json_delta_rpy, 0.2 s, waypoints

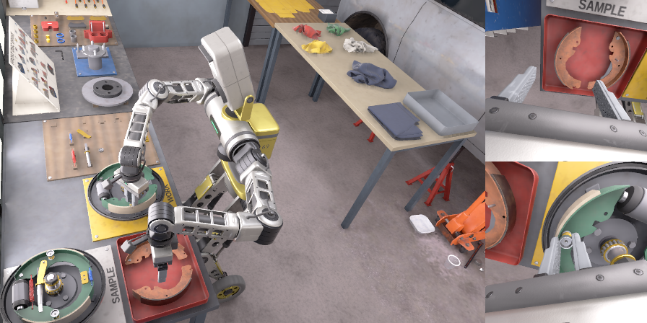R 443 140 116, 0 1 -100, 57 -82 0, 19. L 421 454 205, 0 0 -100, -7 -100 0, 90. Base. Camera 572 998 1165, -38 -62 -68, -91 36 18

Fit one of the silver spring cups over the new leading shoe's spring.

{"right": {"position": {"x": -0.8, "y": -0.5, "z": 0.0}, "rotation": {"roll": -0.4, "pitch": 0.3, "yaw": -27.0}, "grip": 0.00}, "left": {"position": {"x": 0.0, "y": 0.0, "z": 0.1}}, "base": {"forward": -0.1, "left": 0.0, "turn_left": 0.0}}
